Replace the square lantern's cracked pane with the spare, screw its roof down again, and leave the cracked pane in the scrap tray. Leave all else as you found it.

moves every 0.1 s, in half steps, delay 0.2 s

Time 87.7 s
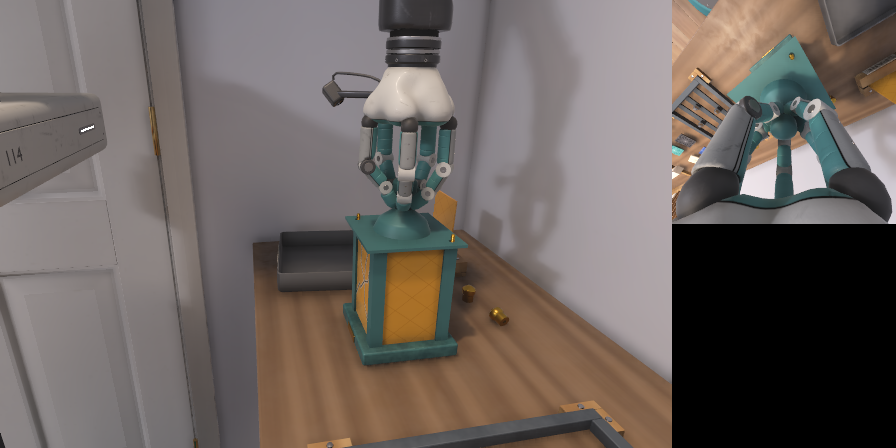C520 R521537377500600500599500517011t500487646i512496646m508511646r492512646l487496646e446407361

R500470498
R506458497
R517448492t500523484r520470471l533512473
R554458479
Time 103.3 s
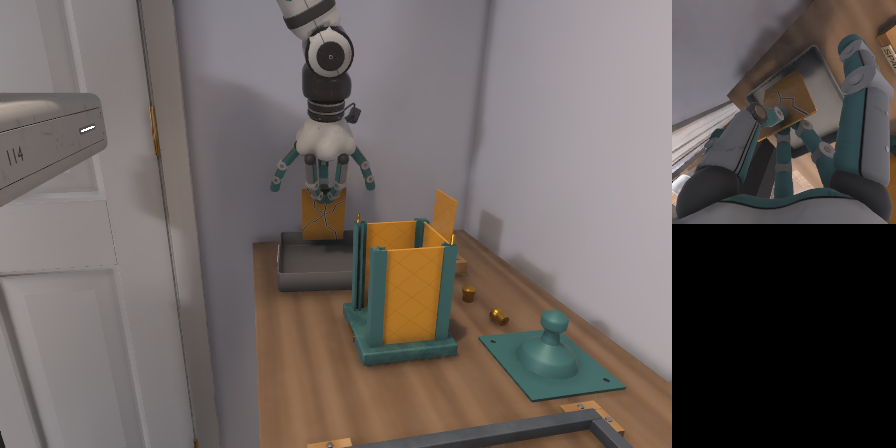C520 R496555439498596529508529405000t500494645i589471645m506507648r495506648l411471645e447414384

R500508498t500504498m497497498r504495497
R500502498500498500500t500499500m500501500r500501500
hold
Rt500499499m500500499r500500499
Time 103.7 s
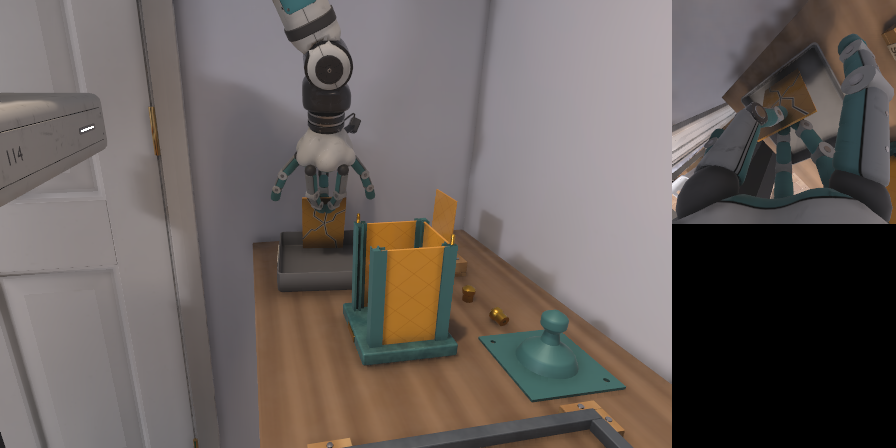C520 R496559439498596529508529405001t500493645i589471645m506507648r494507648l411471645e449416385

Rm500500499r500500499
Rt500497499m501502499r499502499
Rt500492500i508497496m503505499r496505499l492497496
Rt500488501i515495491m505507499r495508499l487496493
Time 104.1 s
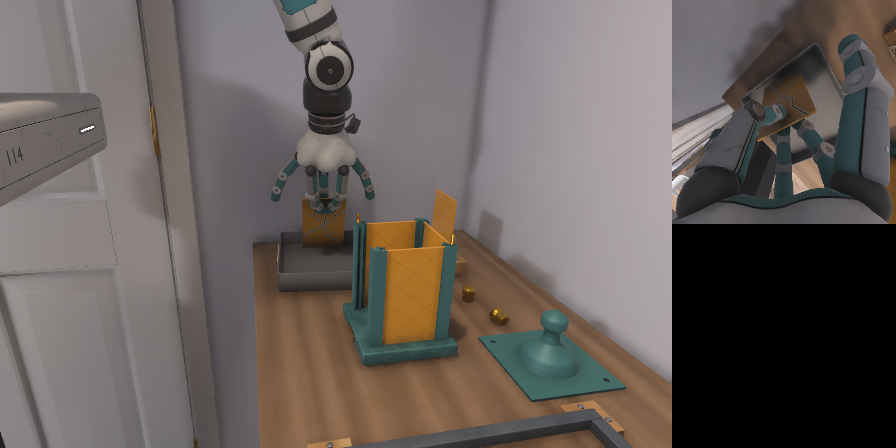C520 R496559439498596529509529405005t500491645i589471645m507509648r493508648l411471645e449417385

Rt500487502i516495490m506509500r494509500l487495492
R498500498500502500500t500488501i514495490m506509500r494510500l487496491
R498506496496504500500t500489501i510497493m506510500r493510500l489496491
R497514492t500490500i507498494m506509500r493509500l491497493
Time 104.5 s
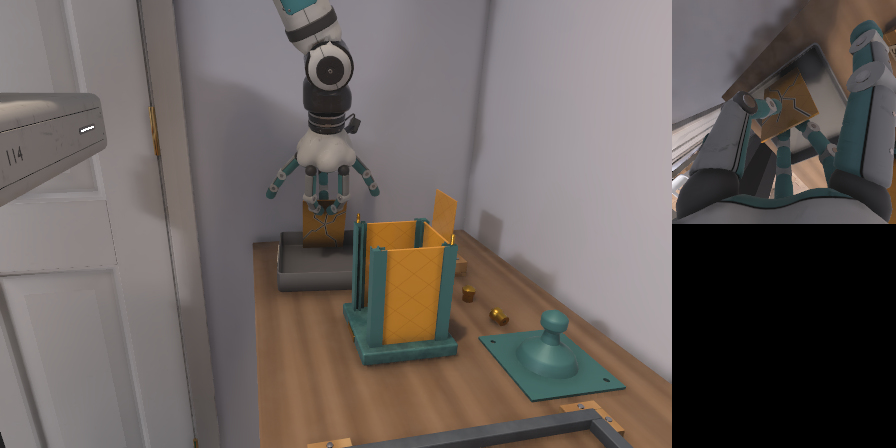C520 R496559439498596529508529405026t500478646i603467637m512516647r488516647l399467638e449417385

R498520484t500494500i504499496r495506500l494498495
R499526476498500500500
R499532474496500499500
R499538478496500499500
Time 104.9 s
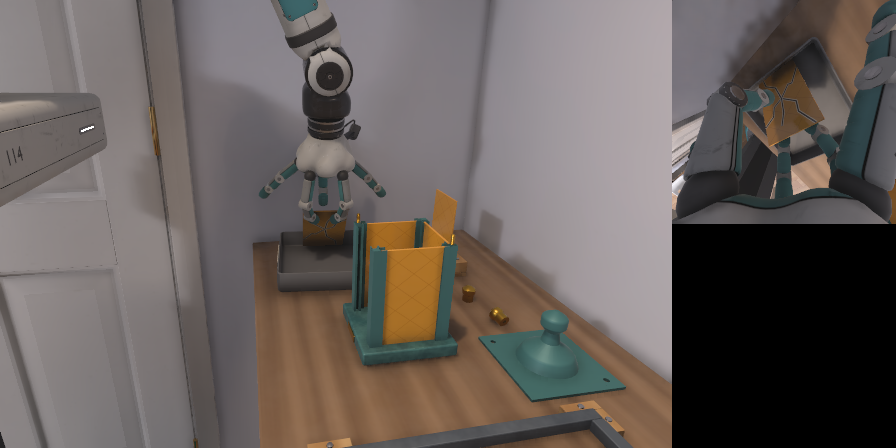C520 R496562438498596527507527404047t500467646i611464631m518525647r481525647l388464630e450418386

R499538478
R501538478i501500500
R500536480498500500500
R500532484496500500500
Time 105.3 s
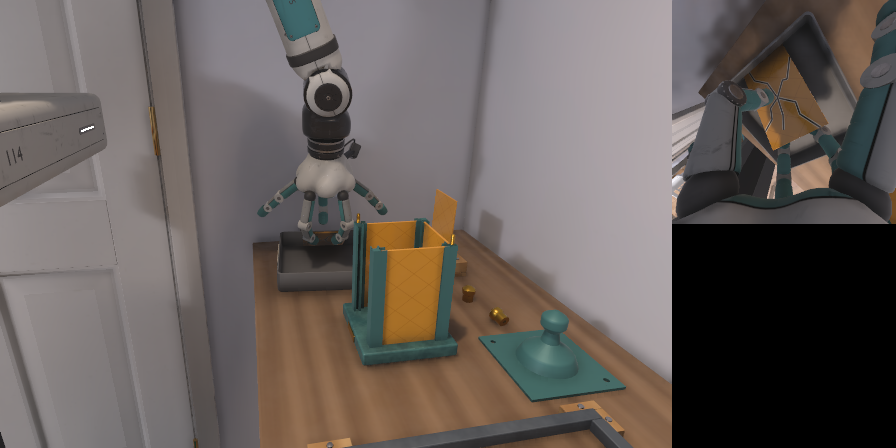C520 R496570433498597524507524403050t500467646i612464629m519527647r480527647l387464629e454422387

R501526488496500499500
R499520490496500499500
R497514492
R499510490
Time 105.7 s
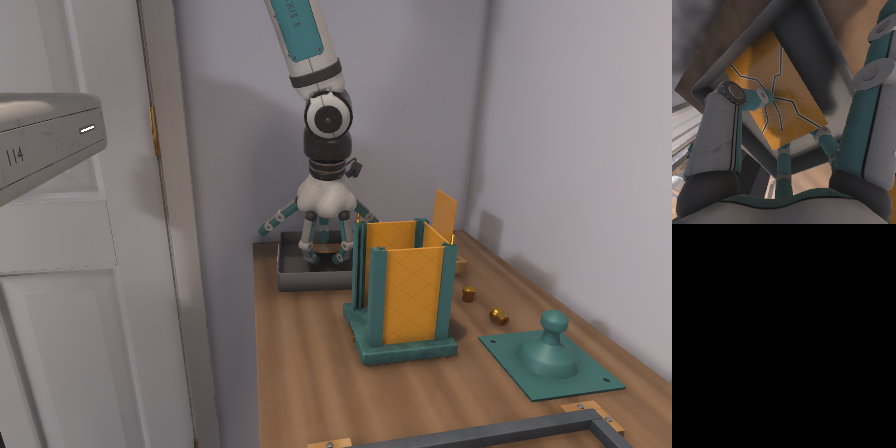C520 R496578429498598522507522403050t500467646i613464629m519527647r480527647l387464629e458427389

R500504486
R500498482
R500496480
R499498478
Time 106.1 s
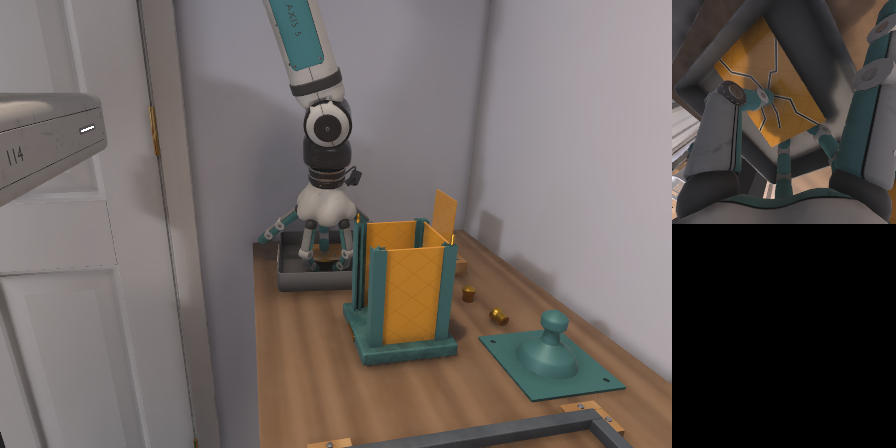C520 R496580428498598521507521403050t500467646i613464629m519527647r480527647l387464629e459428389

R501498476
R499498478
R498498486
hold
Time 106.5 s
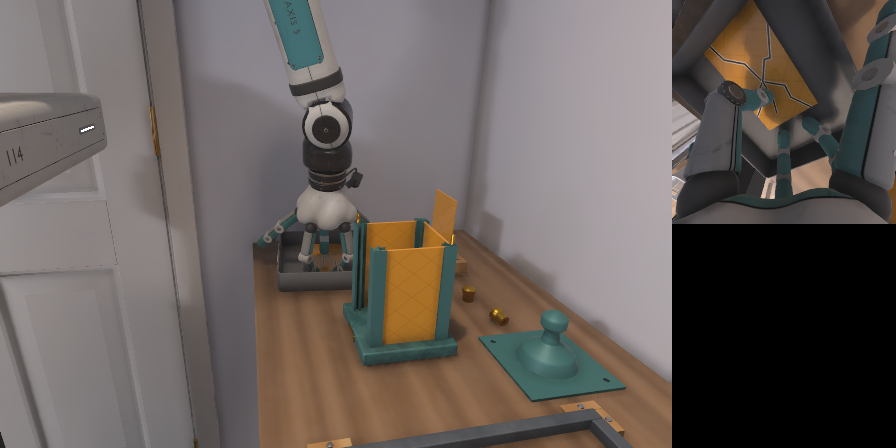C520 R497580423498598521507521403050t500467646i613464629m519527647r480527647l387464629e460427386

hold
R498478498
R500454498500498500500t500501500m499498500r501499500
R508434499498490496500t500505500m497495500r503496500
